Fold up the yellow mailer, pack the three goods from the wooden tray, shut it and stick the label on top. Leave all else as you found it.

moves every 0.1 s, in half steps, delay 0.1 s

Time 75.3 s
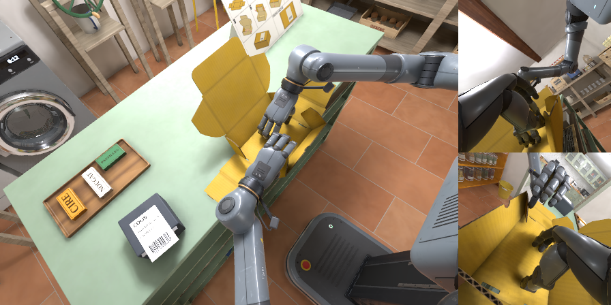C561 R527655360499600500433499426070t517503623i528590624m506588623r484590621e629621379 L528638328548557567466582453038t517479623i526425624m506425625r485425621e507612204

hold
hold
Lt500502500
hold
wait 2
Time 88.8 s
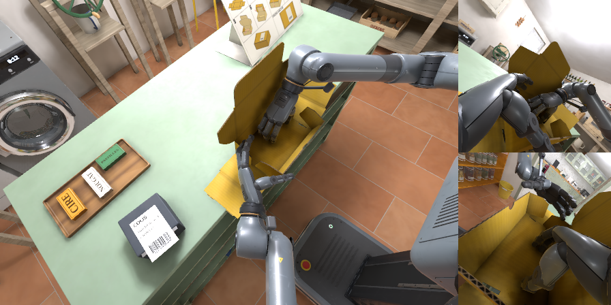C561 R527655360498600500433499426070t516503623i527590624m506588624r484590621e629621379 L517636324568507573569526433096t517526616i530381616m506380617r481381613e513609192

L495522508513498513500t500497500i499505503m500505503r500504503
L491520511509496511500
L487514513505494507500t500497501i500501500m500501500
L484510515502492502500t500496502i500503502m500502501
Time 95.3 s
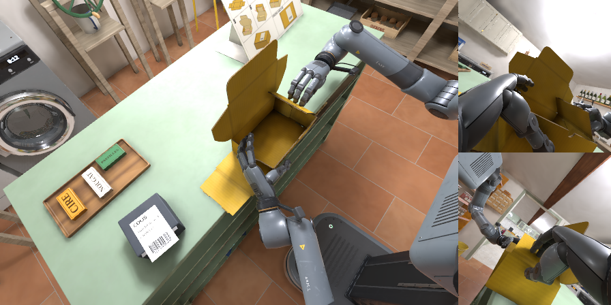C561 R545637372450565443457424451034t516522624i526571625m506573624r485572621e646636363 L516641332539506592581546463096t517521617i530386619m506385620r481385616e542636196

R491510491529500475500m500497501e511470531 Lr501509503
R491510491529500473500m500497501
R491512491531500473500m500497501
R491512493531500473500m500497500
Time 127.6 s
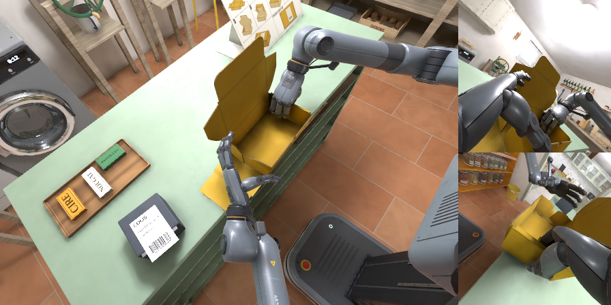C561 R535652375501600500439500421008t517535624i525559625m506559624r486559620e633619380 L507629322563507577571534439096t517534609i531373609m506372611r480373608e522616190

L499512512500498500500t500494505i499510508m500506504r501506504
L501512512t500496502m500504503r500504502
L501514512m500502501r500502501
L501514512
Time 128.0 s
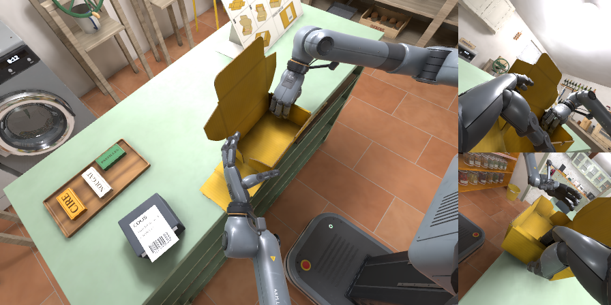C561 R535652375501600500439500421008t517535624i525559625m506559624r486559620e633619380 L508632325563507578571535439096t517525616i530384618m506382619r481383615e522619192

L501512512500498498500t500499500
L501514512500498500500t500498500i500501501m500501501r500501501
L503520514502498504500t500497500m500501501
L507520515504496504500t499499501i500503501m500502501
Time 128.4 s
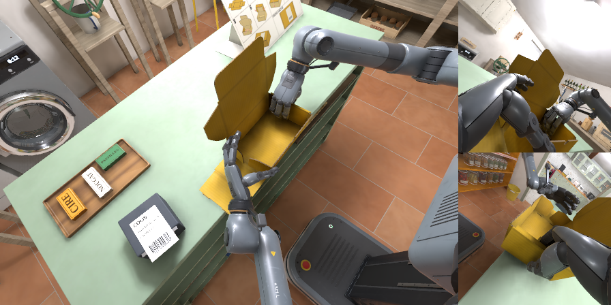C561 R535652375501600500439500421007t517535624i525559625m506559624r486559620e633619380 L508635328562506578572535440096t518523617i530385619m506384620r481384616e522622195

L511518509502494504500t499499500i500501500m500501500
L514516501502492502500
L514514497502492502500i500501500
Rt501506498i500496499m500498499 L514514499500490502500i500499500
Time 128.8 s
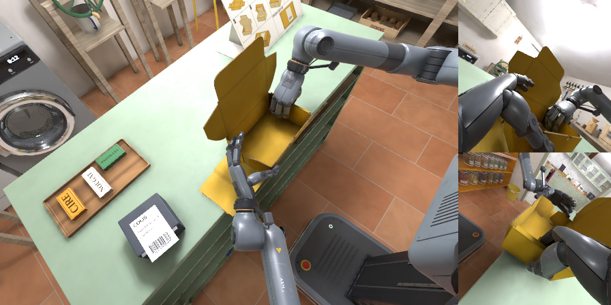C561 R535652375501600500439500421007t517535623i525559625m506559624r486558620e633619380 L510638329558506581574539445096t517521617i530387619m506385620r481382615e526627196

L512516505500486500500r500504502
L507514511500482500500r500504502
L505516515498478498500r500504502
L502518516498478498500
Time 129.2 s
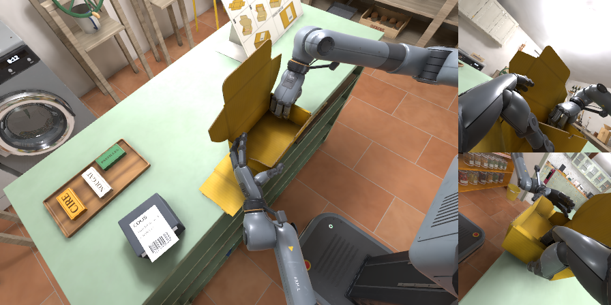C561 R535652375500600500439500421006t517535623i524558625m506558624r486558620e633619380 L512640331548506588578543454096t517521617i530386619m506385620r481384616e536634197

L502520516498478498500r500504501
L500520516498482496500
L497518512497490494500
Lr500502501
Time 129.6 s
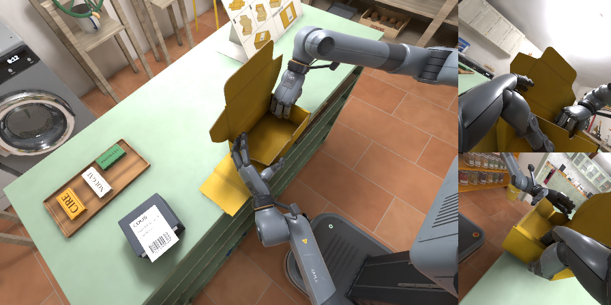C561 R535652375500600500439500421006t517535623i524558625m506558624r486558620e633619380 L512640334534506594583546467096t517521617i530386619m506385620r481386616e551642202

hold
hold
hold
Rt500508498i500496498 Lt500500501r500503502
Rt501516495i499491497m500496498r500499500
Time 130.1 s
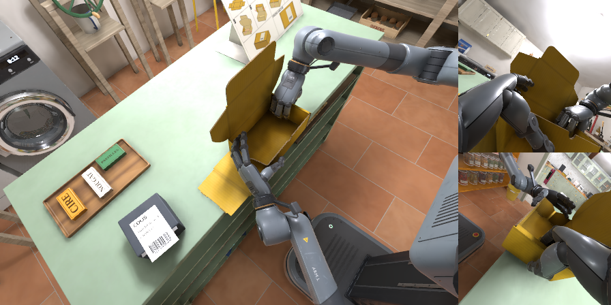C561 R535652375500600500439500421006t517536623i524558625m506558624r486558620e633619380 L512640334533506594583546468096t517521617i530386619m506385620r481385616e553643203

R496502502t503525490i499486495m500493497r500498499
hold
R496502502i499485494m500493497
Ri499486494r500499500 Lt501500500
hold
L496514500497504492500
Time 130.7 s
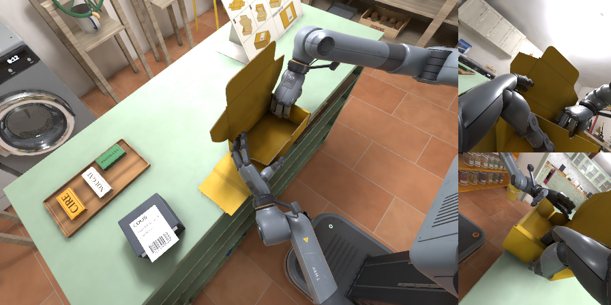C561 R535652375500600500439500421004t517537623i524557624m506557624r486557620e633619380 L512640334533506594583546468096t517522618i530386619m506385620r481385617e553643203

L488504495495514487500t500500499
L483490488493524485500t500499499
L480478478493528487500
L481468466495528489500r500501500
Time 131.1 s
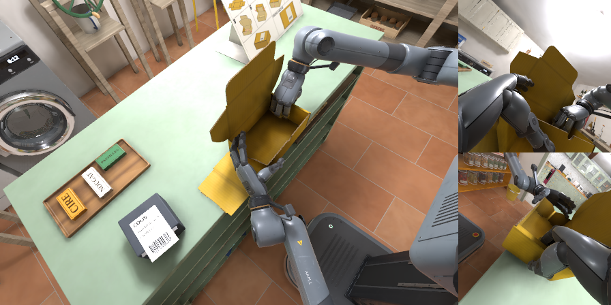C561 R535652375500600500439500421004t517537623i524557624m506557624r486557620e633619380 L511639333542506590581542459096t518521617i530386619m506385620r481387618e543638199

L487456452499528494500t499500500r500499499
L491452445500526498500r500498499
L496468463500516498500r500498499
L499490488r500498499
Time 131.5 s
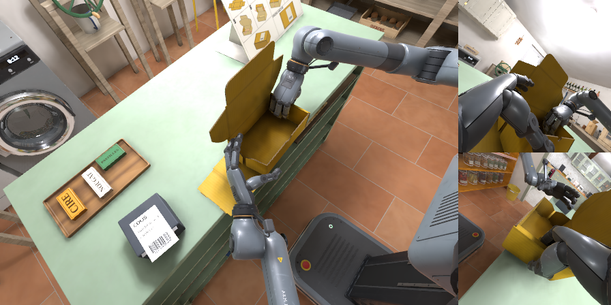C561 R535652375500600500439500421004t516537623i524557624m506557624r486557620e633619380 L509631322560506580573538442096t517521617i530386619m506385620r481387617e525620190

L502498500500502500500
Rm500492496r500498499
hold
hold
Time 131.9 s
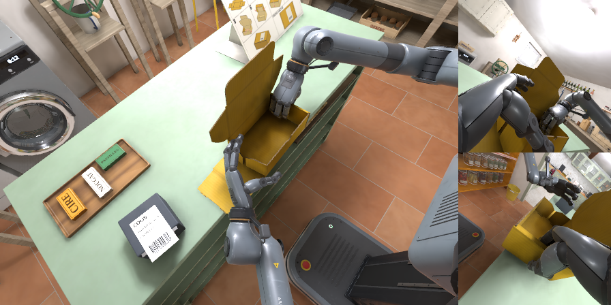C561 R535652375500600500439500421004t516537623i524557624m506557623r486557620e633619380 L509629321562506578571537440096t517521617i530386619m506385620r481385616e523617189

Lt500499501i500501500
Lt500496503i500504502m500502502r500502501
Lt500495503i499508504m500505503r500504503
Lt500493504m500507504r501506504
Lt500494503i500504502m500506503r501506504
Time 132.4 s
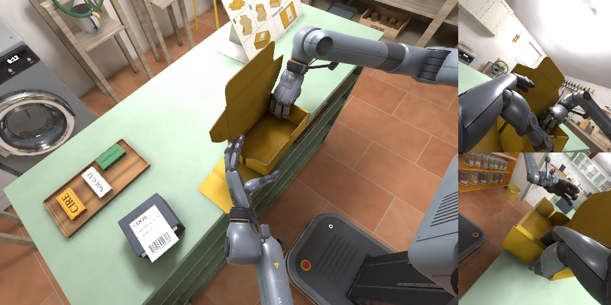C561 R535652375501600500439500421004t516537623i524557624m506557623r486557620e633619380 L509629321562506578571537440096t517517620i529391622m506388622r481387618e523617189

Li500502501
Lt500499501
Lr500501500
L502500502500500502500t500497501i499507501m500503500r500503500
L509496511493498509500t500494502i499509501m500505500r500505500
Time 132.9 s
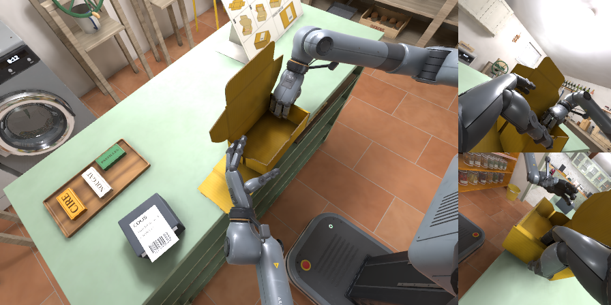C561 R535652375501600500439500421004t516537623i524557624m506557623r486557620e633619380 L509629321562506578571537440096t517513622i529394623m506393624r482393621e523617189

L518492520486496517500t500496501m500505500
L523490526484494519500t500495501i499506500m500506500r500504500
L523490526484494519500t500494500i499506500m500505500r500504500
L523490526484494520500t500494500i499506500m500505500r500504500
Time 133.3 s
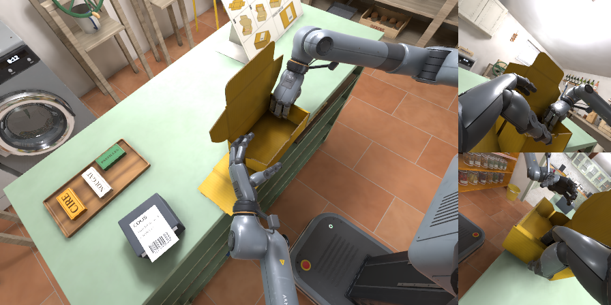C561 R535652375501600500439500421004t516537623i524557624m506557623r486557620e633619380 L511629324560517578569539439091t517508623i528403625m506398624r482397621e524618189

L523490526482494520500i499506500m500505500r500504500
R504504496t504523490i499487495m500491495r500499500 L523490526482494520500t500495500i499506500m500505500r500504500
R507504495500498500500 L523490526484494520500t500495500i499506500m500505500r500504500
L523490528484496520500t500495500i499506500m500505500r500504500
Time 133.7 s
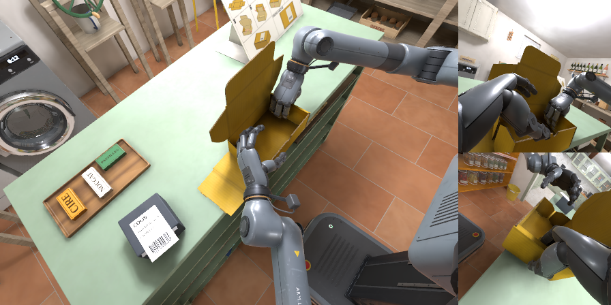C561 R535652375500600500439500421004t516537623i524557624m506557623r486557620e633619380 L517627331551538578566541437076t517501624i527412625m506405624r483403621e524621191

R502504498 L523492528484496519500t500495500i499505500m500505500r500505500
L525494529484494519500t500495500i499505500m500505500r500505500
L527492529484492520500t500495500i500505500m500505500r500505500
L527494529484490519500t500495500i500505500m500505500r500505500e490522541
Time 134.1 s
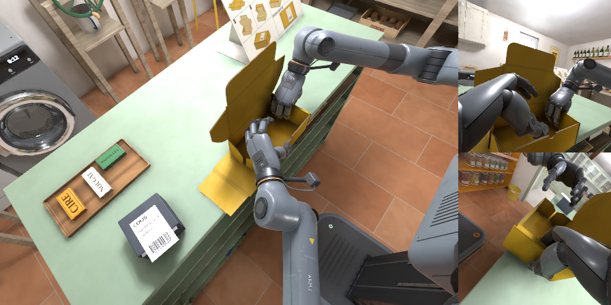C561 R535652374500600500439500421003t517537623i524557624m506557623r487557620e633619380 L522626337541554574562543435063t517494624i527419625m506412624r483409621e523625197

L527498529484490519500t500495500i500505500m500505500r500505500e489522547
L529500531484490517500t500495500i500505500m500505500r500505500
L529500531486488515500t500496500i500505500m500505500r500505500
L529502531486486515500t500496500i500505500m500505500r500505500
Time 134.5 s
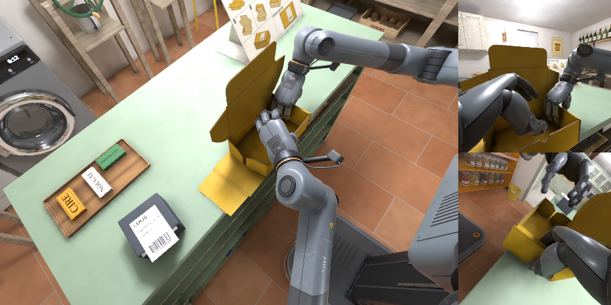C561 R535652374500600500439500421003t517537623i524557624m506557623r487557620e633619380 L527626343527567569561544434051t517489624i526425625m506418624r484415621e521631208

L529504531486486515500t500496500i500505500m500505500r500505500
L529504531486486515500t500496500i500505500m500505500r500505500
L529506531489486513500t500496500i500505500m500505500r500505500
L529506531489486513500t499496500i500505500m500505500r500505500
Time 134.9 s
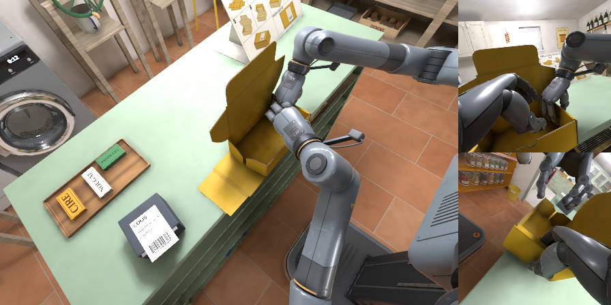C561 R535652374500600500439500421003t517537623i524557624m506557623r487557620e633619380 L533627350511576564564544437040t517484624i526431625m506424624r485421621e523637222

L529506529486486515500t499496500i500505500m500505500r500505500
L529506531486486515500t500496500i500505500m500505500r500505500e509506575
L529506531489486513500t500495500i500505500m500505500r500505500e513502576
L529504531489484513500t500495500i500505500m500505500r500505500e519502574
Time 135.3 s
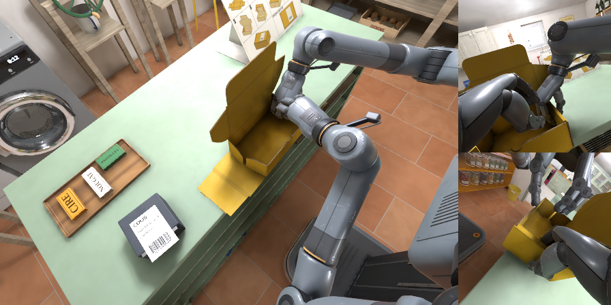C561 R535652374500600500439500421003t517537623i524557624m506557623r487557620e633619380 L539628356496582557566545440029t517479624i525437625m506430624r485427621e526641238

L527504531487484513500t500495500i500505500m500505500r500505500
L527506531487486513500t500495500i500505500m500505500r500505500
L527506529489488513500t500495500i499505500m500505500r500505500
L516502518493492507500t500495500i499505500m500505500r500505500
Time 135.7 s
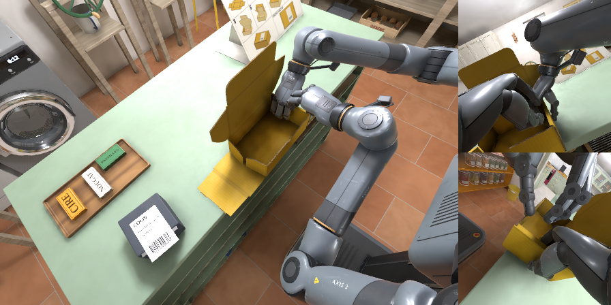C561 R535652374500600500439500421003t517537623i524557624m506557623r487557620e633619380 L545629362482586548569546444018t517474624i524443625m506436624r486433621e531641254

L505500507t500495500i500504500m500505500r500505500
Lt500495500m500505500r500505500
Lt500495500m500505500r500506500
Lt500495500m500505500r500506500
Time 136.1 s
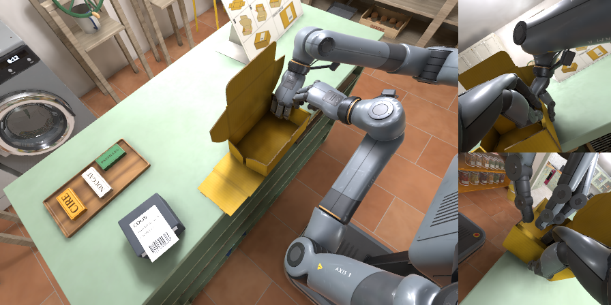C561 R535652374500600500439500421003t517537623i524557624m506557623r487557620e633619380 L547630365477586545569547445006t517468624i524448625m506443625r486440621e533640259

Lt500495500m500505500r501506500
L498504500t500495500r500505500
L498522498500504500500t500495500
L496538498500508500500t500496499i500502499
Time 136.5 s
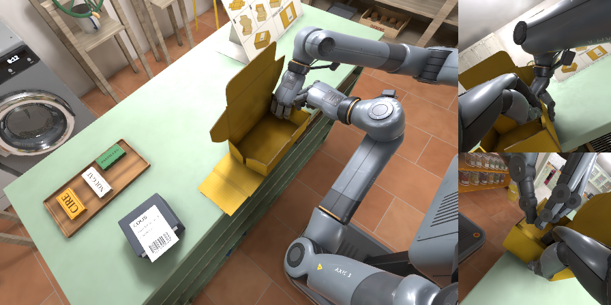C561 R535652374500600500439500421003t517537623i524557624m506557623r487557620e633619380 L547630365477586545569547445000t517462624i524448625m506448625r487447621e533640259

Rt504522491i499488495r500498500 L496536498t501488495i499507497m500503498
L498524500t502482492i499511495m500505497
L498526502t503476489i499516493m500508496e493500493
L496530502
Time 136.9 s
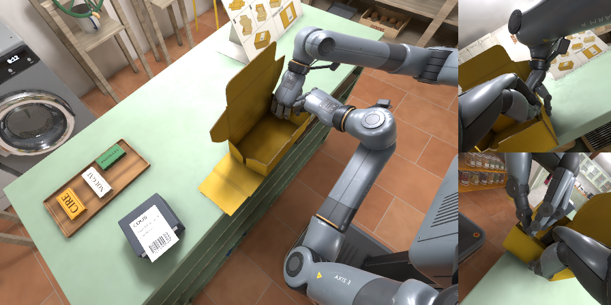C561 R536652374500600500439500421004t517537623i524557624m506557623r487557621e633619380 L547636364479586547567548443000t517456622i524448625m506449624r487448621e532641255

L494528503t503480490
Rm500490494r500497499 L491526505t503483490i499517492m500507496
Li499517492
Lt502485491i499516493
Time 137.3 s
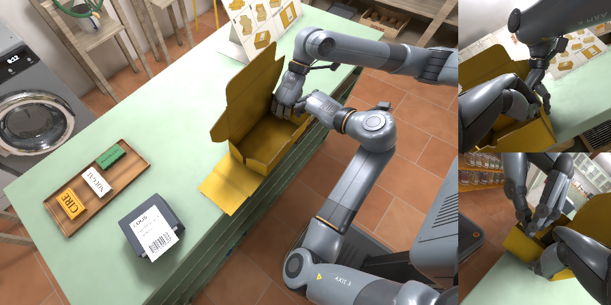C561 R536652374500600500439500421004t517537623i524557624m506557623r487557621e633619380 L547637364479585547567548443000t517452620i524446625m506449624r487448621e532641254

Rt503519493i500490496m500492495r500498499 Lt502488493i499514495m500506498
R500506500t503514496i500492498m500494498r500499500 L491526505t501493496i499510496m500504499
Rt502511497i500494498m500496499 L491528505t500497497i499508497m500502499
Rt502509497i500495498m500498499 L491530505t499500499i499506498m500502499
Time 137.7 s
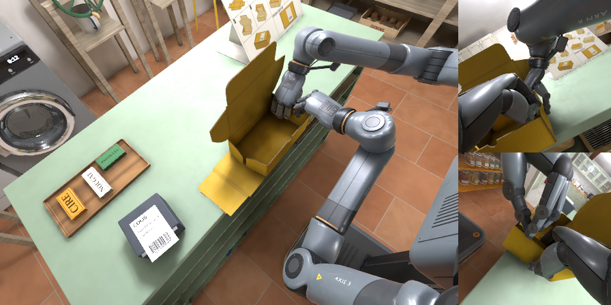C561 R535652374500600500439500421004t517536623i524557625m506557623r487556621e633619380 L547637364479585547567548443000t517452619i524446625m506449624r487448621e532641254

Rt502508498i500496499m500498500r500499500 L491532505t499503500i500505499m500501500
Rt502507498m500499500 Lt498505501i500504499m500501500
Rt502506498i500497499m500499500 Lt498506502i500504499m500501500
Ri500496499 Lt498508504i500504499
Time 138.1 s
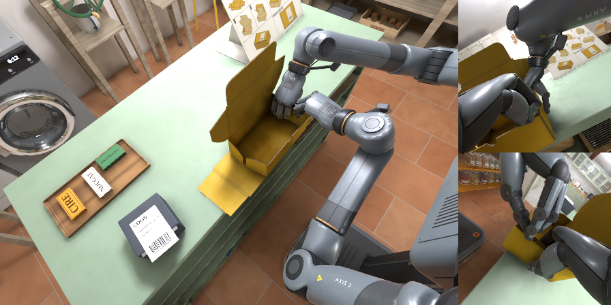C561 R536652374500600501439500421006t516536623i524558625m506557624r487556621e633619380 L547638364479585548567548443000t518451616i524444626m506449625r487448621e532641254

Rt502505499 Lt498507505
Li500505498
R500508502m500500499 Lt499506505i499506498
Ri500497499 L491524507t499504504i499508497m500502499
Rt501505499 L491504507t500497501i499513495m500505497
Rm500500501 L491486507t501489497i498519492m500508496
L499480506507506493500t502486494i498520492m500508496
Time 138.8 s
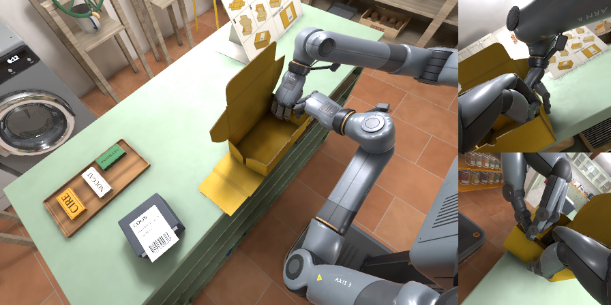C561 R536653374500600500439500421006t517535624i524558625m506558623r487556621e633619380 L547637364479586547567548443000t518451618i524444626m506448625r487448621e532641254

L510480503516512485500t502485493
L508496499513508489500i498520492m500508496
L504508500507504495500t503485493
hold
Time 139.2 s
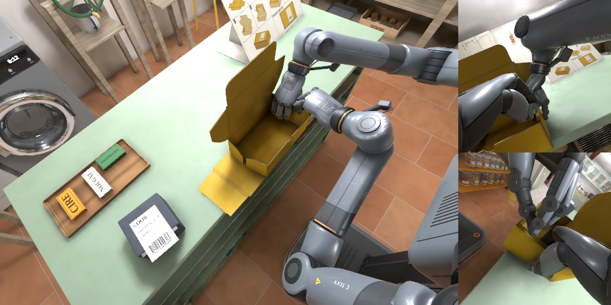C561 R536653374501600500439500421006t517535624i524558625m506558624r487556621e633619380 L548634365487583553567547443000t517450619i524445626m506449625r487448621e531642251

hold
Lt502492496i499515494m500505497
R500500500 L500500500t500499499i499510496m500503498
Lt499507502i500505499m500500499
Lt499508502i500504499m500500499
Lm500499500
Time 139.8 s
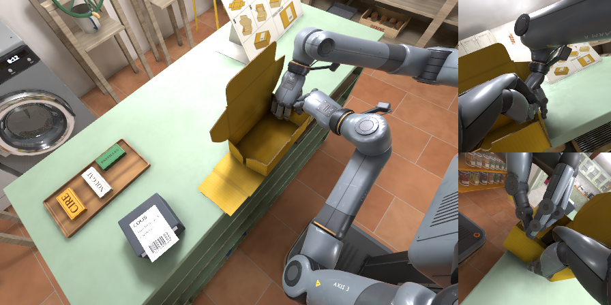C561 R536653374501600500439500421006t517535624i524558625m506558624r487556621e633619380 L548635365488583554567547442000t517452619i524445626m506449624r487448621e531642251

Lm500500501
R498502502t501511497i500494498m500497499
R498504504t502520493i499489496m500495498r500498499 L500502502i500501500
R498504504500498502500t503526489i499485494m500493497r500497498 L500508502502500498500m500500499
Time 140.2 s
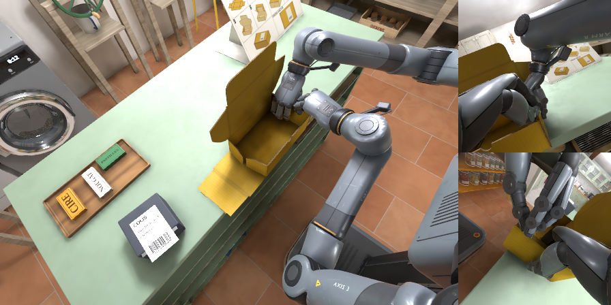C561 R535653374501600500439500421006t517536624i524558625m506558624r487556621e633619380 L548635365488583554567547442000t516458621i524448625m506449625r487448621e531642251

R498504502r500496498 L500514502
Rt503525489i499484494m500492497r500497499 L500522500
L500528502m500502500
L500530502t500501500
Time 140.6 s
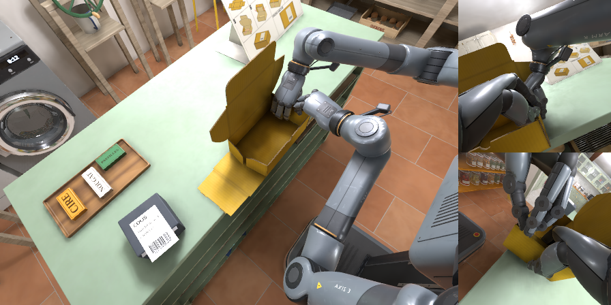C561 R535653374500600500440500420004t517537623i524558625m506557624r487556621e633619380 L548636365488582556567548443000t516458621i524447626m506447624r487448621e532642250

Ri499484493
L498528504t501492497i499507497m500506498
Lt503482493i499513494m500509497
Lt504478491i499515493m500511496
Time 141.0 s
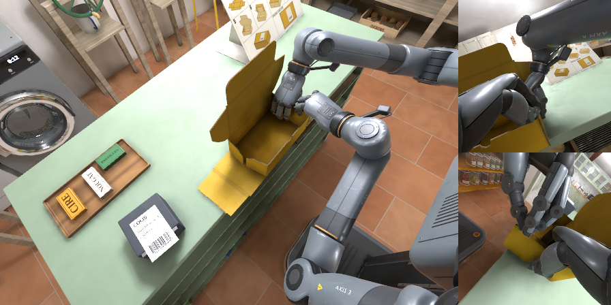C561 R535653374500600500440500420004t517537623i524558625m506557625r487556621e633619380 L549636365488582557567549444000t516458621i524448625m506446625r487448621e532642249

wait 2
Rt501513495i499492497m500496498r500498499 Lt505482492i499515493
Rt501500500i500499500m500499500r500499500
Rt500499500i500501500m500501500r500501500 Lt505482492i499516493
Rt500499500i500502500m500502500r500502500 Lt504485493i499513494m500510497
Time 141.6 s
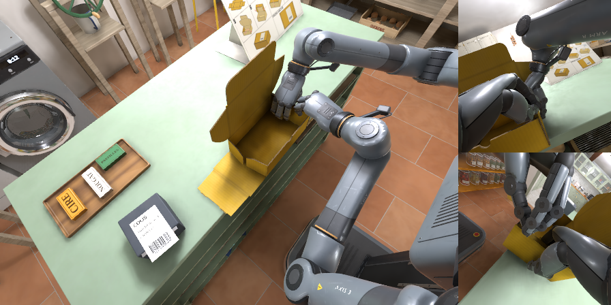C561 R535653374500600500440500420005t517536623i524558625m506557625r487556621e633619380 L549636365488582557567549444000t515453620i524448625m506446624r487448621e532642249

Rt500499500i500502500m500503500r500503500 Lt503493497i499509497m500507498
Rt500498500i500503500m500503500r500504500 Lt502501499i500504498m500505499
Rt500493500i501507500m500507500r499508500 Lt501506501i500502500m500503500
Rt500493500 Li500501500
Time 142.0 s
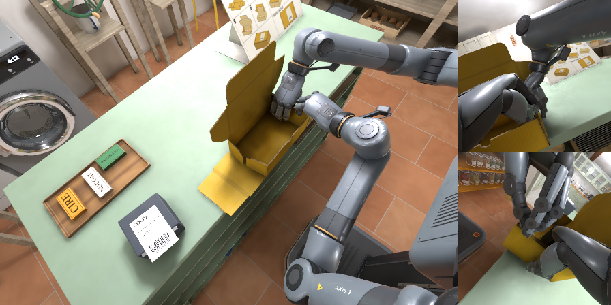C561 R535653374500600500440500420010t517533624i525560625m506560625r486559621e633619380 L549636365488582556567549444000t515454621i524448625m506446625r487448621e532642249

Rt500495500
Ri500501500 Lt501498499i500504498m500504499
Lt502488496i499510496m500507498
Lt504479491i499516492m500510496
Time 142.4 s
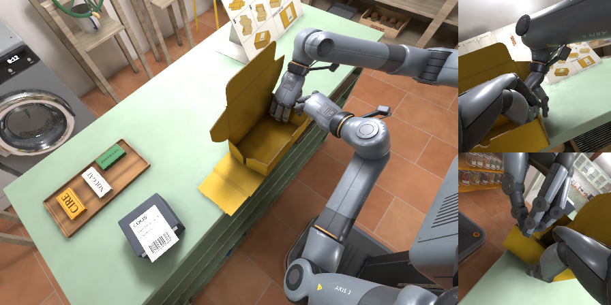C561 R535653374500600500440500420022t517527624i525566625m506566625r486566621e633619380 L549636365488582556567549444000t515457620i524448625m506446624r487448621e532642249

Li499515493
hold
Lt505482492
Li499515493m500511496
R498500504
Lt505482492
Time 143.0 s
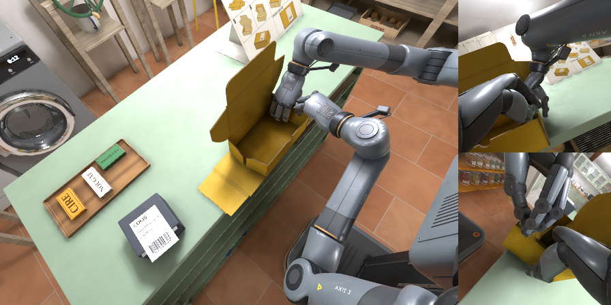C561 R535653374500600500440500420023t517527624i525566625m506566625r486566621e633619380 L549636365488582556567549444000t515453620i524449625m506446624r487448621e532642249

Lt504489495i499511495m500508497
Lt503497499i499506498m500506499
Lt502505501i500502500m500503500
Lt501505501i500501500
